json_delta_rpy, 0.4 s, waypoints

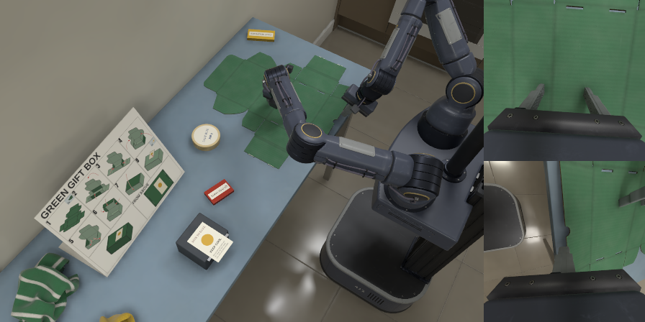R 375 -39 43, 35 2 -94, 94 3 35, 0. L 592 52 17, 0 -27 -96, -100 -1 0, 78. Base. Camera 138 986 1284, 30 -44 -85, -83 -56 0

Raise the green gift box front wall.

{"right": {"position": {"x": -3.6, "y": -0.7, "z": -26.7}, "rotation": {"roll": -0.1, "pitch": -0.6, "yaw": 0.0}}, "left": {"position": {"x": -3.3, "y": -0.9, "z": -11.4}, "rotation": {"roll": 0.1, "pitch": 0.1, "yaw": -0.4}, "grip": 0.73}}
